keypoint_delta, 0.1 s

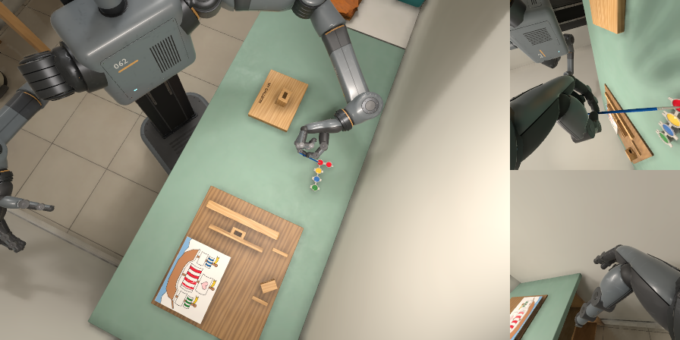R -575 743 42, 74 49 -46, -53 1 -85, 96, tips 17 -13 122, 29 106 124, 6 107 125, -18 107 121. L 157 780 250, -34 41 -84, 92 -4 -39, 0, tips 17 -38 107, 24 -50 109, 6 -44 69, -13 -41 61. Camera 1654, 1 97 26, 100 -1 0

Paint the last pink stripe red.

R500500500 L494489500504500498496500502t501497499i500504497m500500500r500500500
